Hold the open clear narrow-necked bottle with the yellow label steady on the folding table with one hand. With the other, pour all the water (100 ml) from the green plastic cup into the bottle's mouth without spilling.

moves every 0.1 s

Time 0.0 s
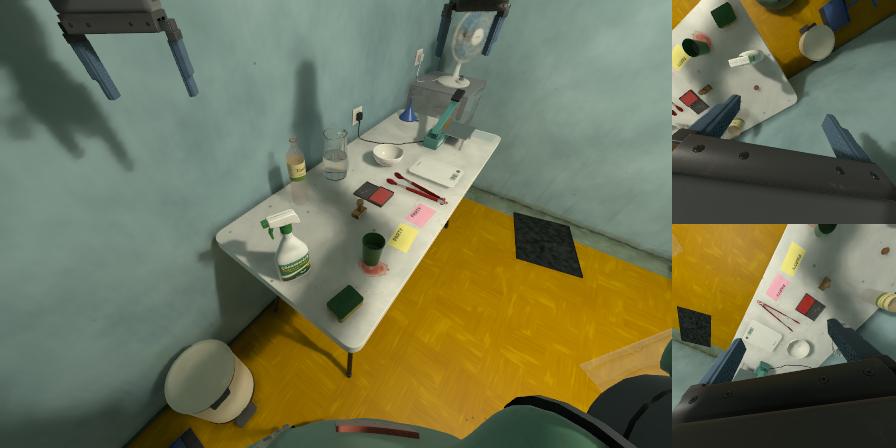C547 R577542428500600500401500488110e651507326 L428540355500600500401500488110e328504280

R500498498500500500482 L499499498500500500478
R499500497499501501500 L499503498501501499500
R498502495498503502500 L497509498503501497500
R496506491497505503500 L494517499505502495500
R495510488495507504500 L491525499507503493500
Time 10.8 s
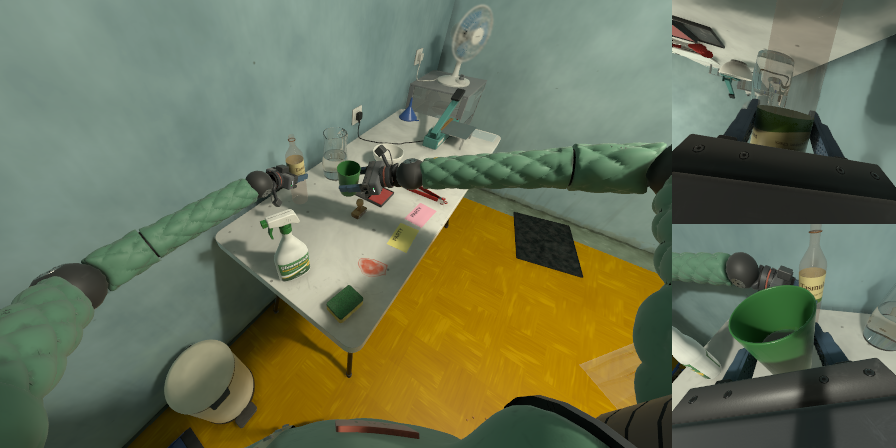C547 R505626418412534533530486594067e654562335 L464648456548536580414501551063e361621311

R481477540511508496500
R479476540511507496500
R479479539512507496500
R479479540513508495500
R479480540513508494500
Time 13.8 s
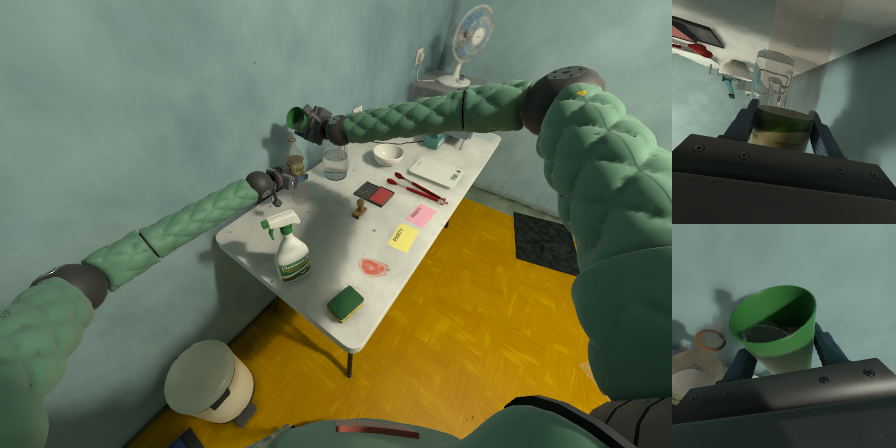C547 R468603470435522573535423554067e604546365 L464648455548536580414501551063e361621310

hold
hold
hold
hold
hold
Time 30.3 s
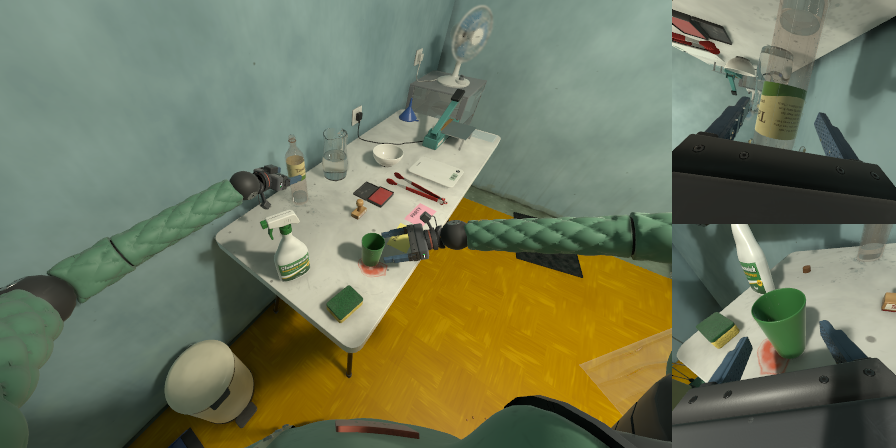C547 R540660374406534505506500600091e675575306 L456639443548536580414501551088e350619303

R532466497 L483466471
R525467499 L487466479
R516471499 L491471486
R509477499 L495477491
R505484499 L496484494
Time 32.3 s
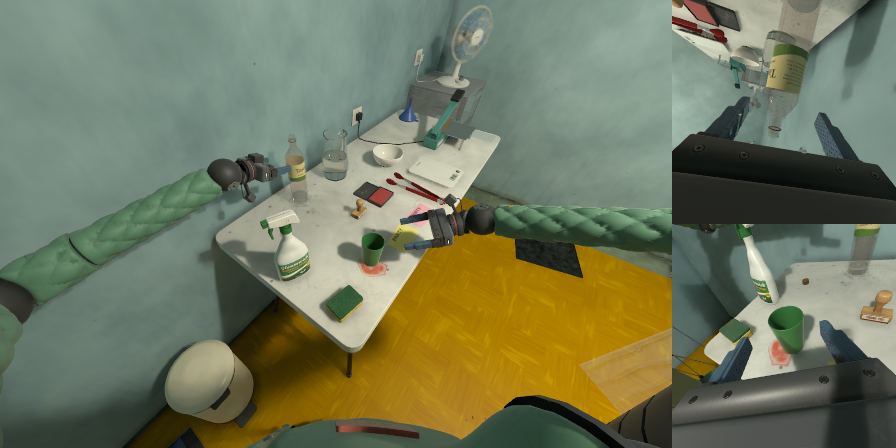C547 R551645374406534505505500600091e683566294 L451623435548536580414501551088e340611296

hold
hold
hold
hold
hold
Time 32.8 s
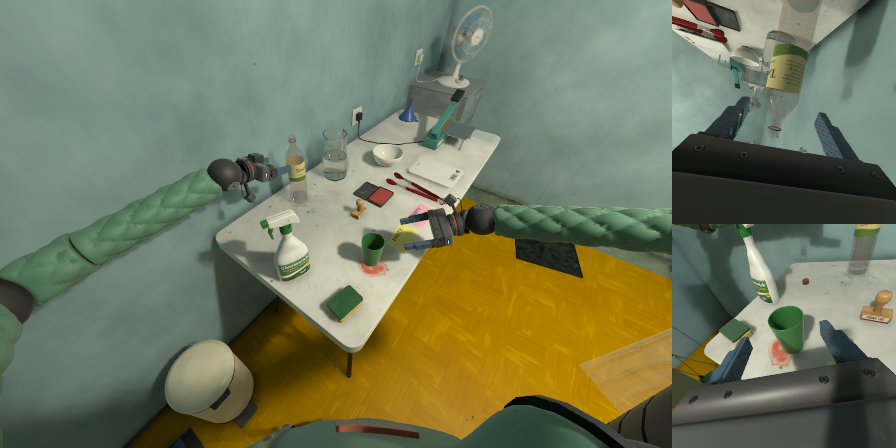C547 R551645374406534505505500600091e683566294 L451623435548536580414501551088e340611296

hold
hold
hold
hold
hold
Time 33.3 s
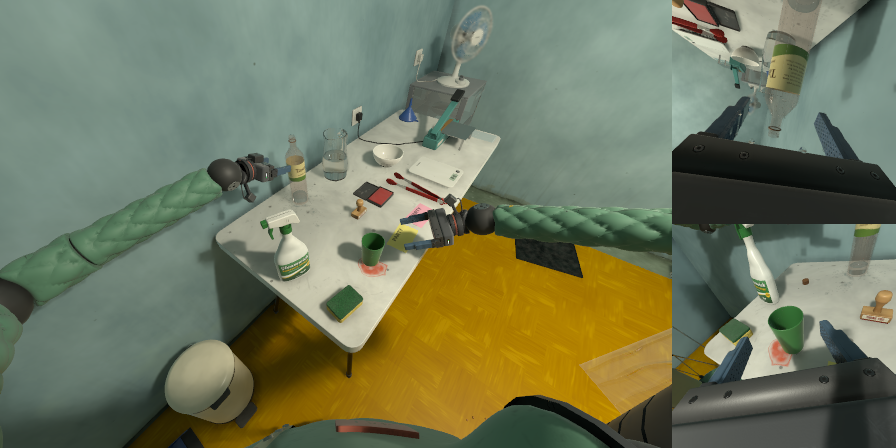C547 R551645374406534505505500600091e683566294 L451623435548536580414501551088e340611296

hold
hold
hold
hold
hold
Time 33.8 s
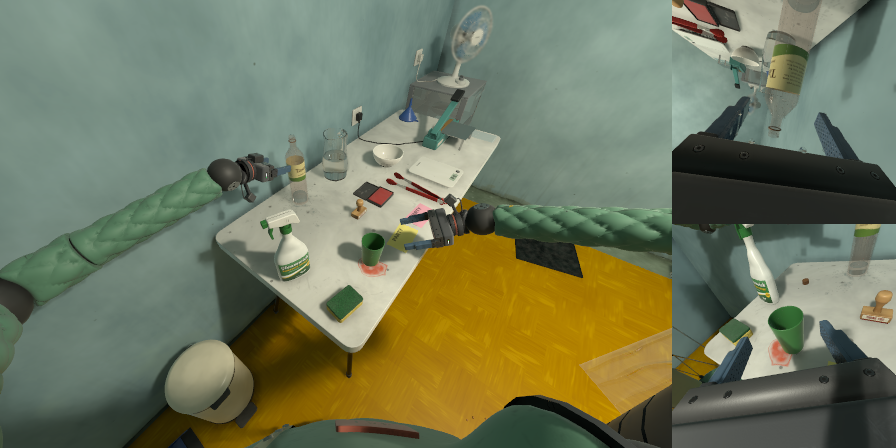C547 R551645374406534505505500600091e683566294 L451623435548536580414501551088e340611296

hold
hold
hold
hold
hold
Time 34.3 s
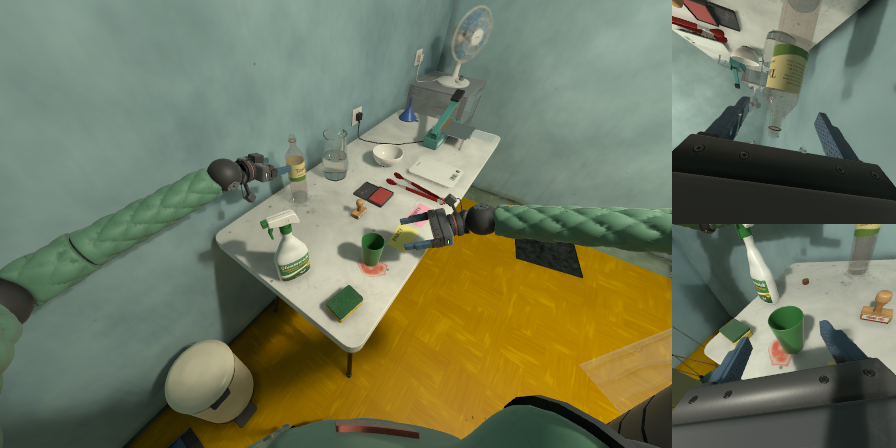C547 R551645374406534505505500600091e683566294 L451623435548536580414501551088e340611296

hold
hold
hold
hold
hold
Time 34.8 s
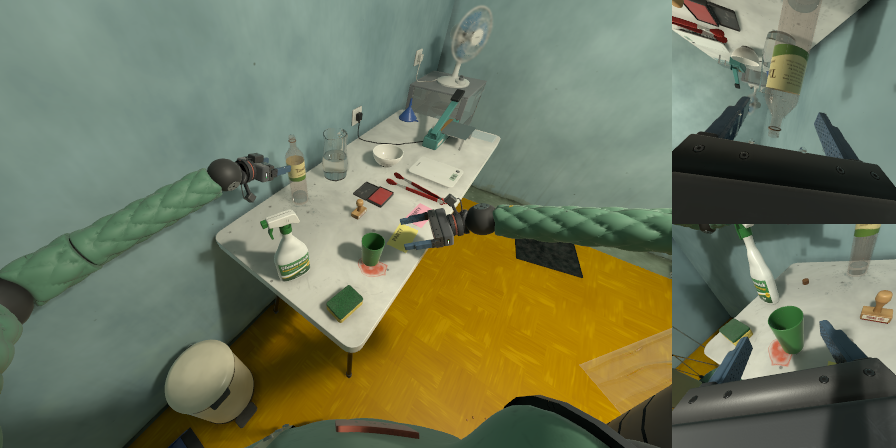C547 R551645374406534505505500600091e683566294 L451623435548536580414501551088e340611296

hold
hold
hold
hold
hold
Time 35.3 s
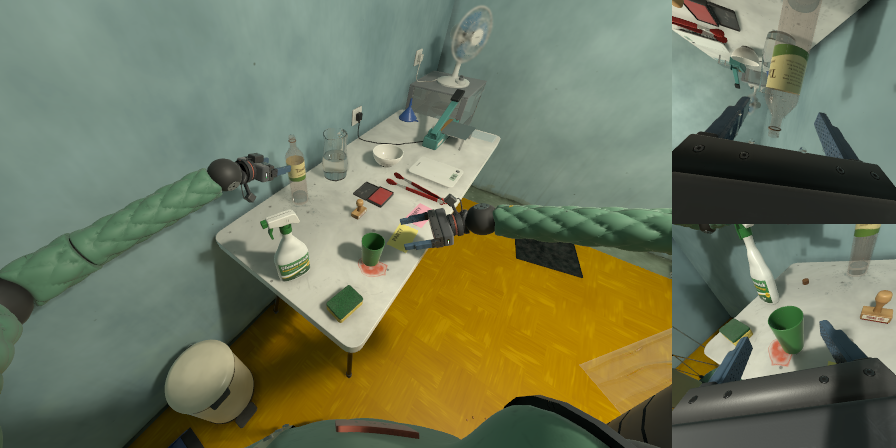C547 R551645374406534505505500600091e683566294 L451623435548536580414501551088e340611296

hold
hold
hold
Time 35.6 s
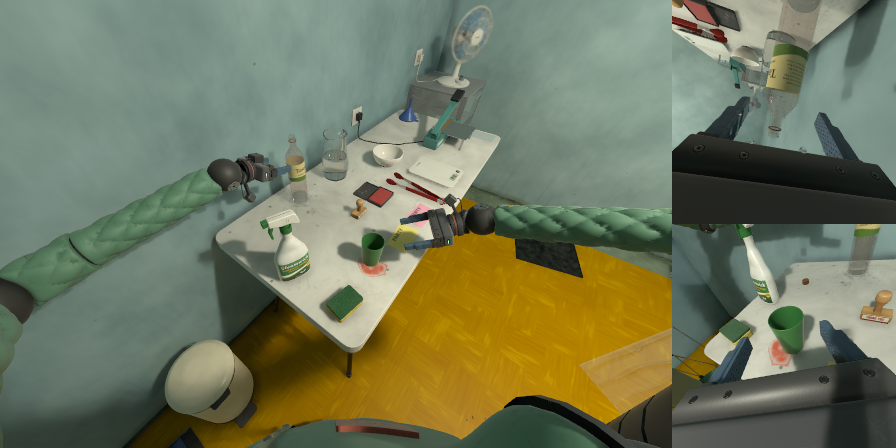C547 R551645374406534505505500600091e683566294 L451623435548536580414501551088e340611296

hold
hold
hold
hold
hold
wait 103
done
